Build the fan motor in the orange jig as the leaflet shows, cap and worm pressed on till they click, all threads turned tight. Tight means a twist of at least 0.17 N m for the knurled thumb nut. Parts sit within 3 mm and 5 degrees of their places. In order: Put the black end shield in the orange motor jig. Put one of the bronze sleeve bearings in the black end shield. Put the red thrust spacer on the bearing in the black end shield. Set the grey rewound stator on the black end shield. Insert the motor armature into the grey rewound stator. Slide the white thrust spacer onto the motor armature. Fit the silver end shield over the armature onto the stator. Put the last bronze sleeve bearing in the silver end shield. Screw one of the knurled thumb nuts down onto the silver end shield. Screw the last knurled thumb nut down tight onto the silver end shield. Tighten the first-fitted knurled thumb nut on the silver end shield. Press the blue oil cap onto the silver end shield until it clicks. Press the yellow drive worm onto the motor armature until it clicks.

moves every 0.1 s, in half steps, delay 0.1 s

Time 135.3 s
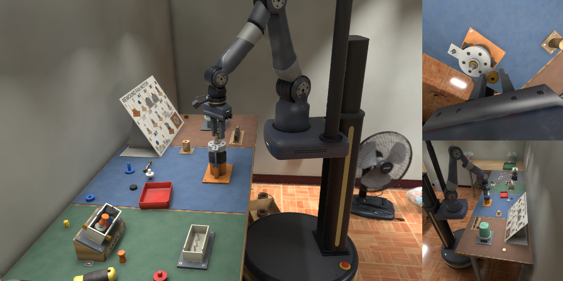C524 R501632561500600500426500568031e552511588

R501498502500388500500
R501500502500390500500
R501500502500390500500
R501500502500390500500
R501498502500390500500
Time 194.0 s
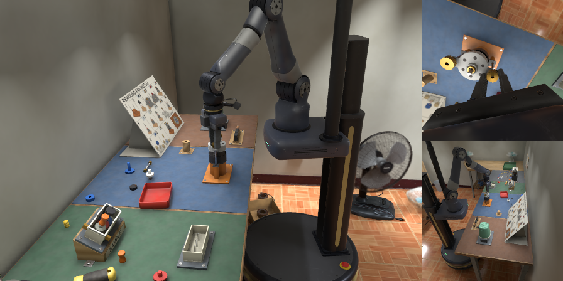C524 R497631538501600500544500410025e547516577

hold
hold
R501500502498526501500
R501500502498570501500
R501500502500600500500
R501500502500608500500
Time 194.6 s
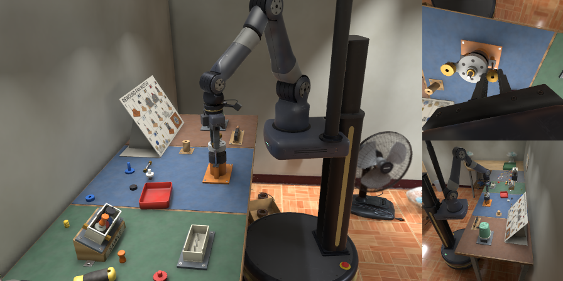C524 R497631538500600500530500404024e547516577

R501500502500610500500
R501500502500610500500
R501500502500610500500
R501500502498610501500
R501500502498610501500
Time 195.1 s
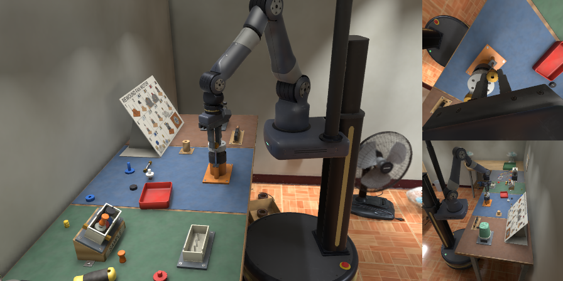C524 R497631538500600500434500425024e547516577

R501500502500610500500
R501500502498612501500
R501500502498612501500
R501500502500610500500
R501500502500610500500
